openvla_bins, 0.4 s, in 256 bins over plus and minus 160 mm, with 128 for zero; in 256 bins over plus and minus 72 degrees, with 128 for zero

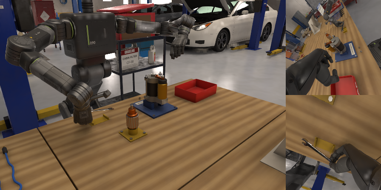R -266 79 982, -33 -9 94, 14 98 14, 0, tips 16 39 124, 23 54 125, 7 53 124, -10 42 56, -22 41 51. L 184 -203 1199, 2 92 39, 53 -34 78, 14, tips 17 -27 107, 17 -67 108, 7 -43 74, -10 -40 66, -22 -39 59. Base. Camera 1312, -2 -92 -39

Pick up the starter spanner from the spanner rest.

153 67 126 136 145 137 0 128 128 128 128 128 128 128 128 128 128 128 128 128 128 128 128 128 128 128 128 128 36 128 128 128 128 128 128 128 128 128 128 128 128 128 128 128 128 128 128
